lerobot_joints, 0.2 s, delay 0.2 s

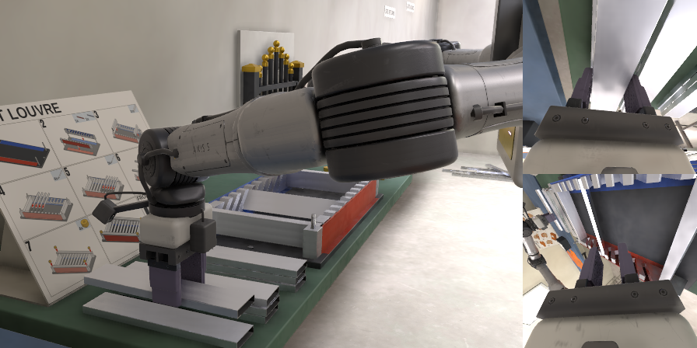R joints 91 69 -100 108 126 -53 30, 484 -272 148, 8 70 -71, -8 -70 -71, 26. L joints 89 63 -104 101 87 -75 32, 502 376 54, 0 -1 -100, -12 -99 1, 49. Torso joints 265. Base. Camera 199 1008 365, 29 -93 -23, -95 -30 2
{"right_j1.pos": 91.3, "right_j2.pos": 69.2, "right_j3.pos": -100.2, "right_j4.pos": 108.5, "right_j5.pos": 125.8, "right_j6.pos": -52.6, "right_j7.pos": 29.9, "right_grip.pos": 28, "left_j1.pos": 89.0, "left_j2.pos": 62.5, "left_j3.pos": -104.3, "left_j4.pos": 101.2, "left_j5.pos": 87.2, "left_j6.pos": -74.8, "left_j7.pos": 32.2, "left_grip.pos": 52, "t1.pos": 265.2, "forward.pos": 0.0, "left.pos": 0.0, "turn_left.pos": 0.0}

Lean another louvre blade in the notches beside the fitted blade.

{"right_j1.pos": 91.0, "right_j2.pos": 69.2, "right_j3.pos": -100.0, "right_j4.pos": 108.5, "right_j5.pos": 125.7, "right_j6.pos": -52.6, "right_j7.pos": 29.9, "right_grip.pos": 28, "left_j1.pos": 92.8, "left_j2.pos": 59.9, "left_j3.pos": -99.9, "left_j4.pos": 106.7, "left_j5.pos": 96.7, "left_j6.pos": -76.8, "left_j7.pos": 38.7, "left_grip.pos": 41, "t1.pos": 265.9, "forward.pos": 0.0, "left.pos": 0.0, "turn_left.pos": 0.0}
